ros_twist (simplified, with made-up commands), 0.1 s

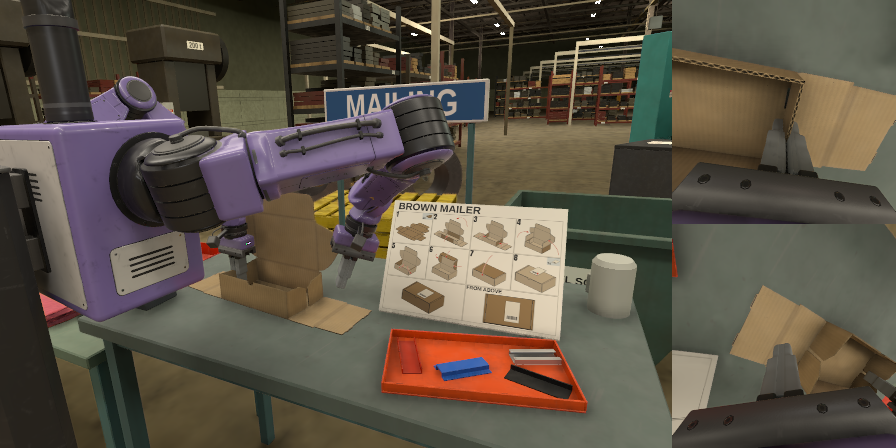R 479 -168 94, -15 31 -94, -65 69 33, 0. L 471 169 34, 0 0 -100, -1 100 0, 6. Base. Camera -247 -694 476, 78 57 -27, 58 -81 -4

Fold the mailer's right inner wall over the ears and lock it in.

right_twist: {linear: {x: 0.002, y: -0.113, z: -0.013}, angular: {x: 0.15, y: 0.20, z: -0.70}}
right_gripper: {position: 0.000}
left_twist: {linear: {x: 0.000, y: 0.000, z: 0.000}, angular: {x: 0.00, y: 0.00, z: 0.00}}
left_gripper: {position: 0.000}
cmd_vel: {linear: {x: 0.000, y: 0.000}, angular: {z: 0.00}}
